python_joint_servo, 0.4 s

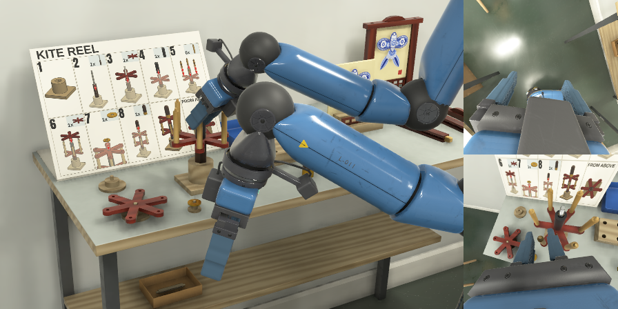R joints -1 14 100 -25 -80 -144, 625 -303 176, 53 -41 -74, -62 -78 0, 28. L joints -5 15 104 1 -104 -3, 561 171 154, 26 -4 -97, -14 -99 0, 94. Torso joints 687. Base. Camera 525 1033 675, 2 -92 -40, -100 -3 1
right.servo_j([-0.011, 0.239, 1.748, -0.440, -1.391, -2.513])
right.gripper.move(0.028)
left.servo_j([-0.084, 0.260, 1.813, 0.020, -1.809, -0.051])
left.gripper.move(0.094)
torso.move(0.687)
base.move(0.000, 0.000, 0.000)

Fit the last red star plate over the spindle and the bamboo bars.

right.servo_j([-0.080, 0.203, 1.870, -0.475, -1.488, -2.504])
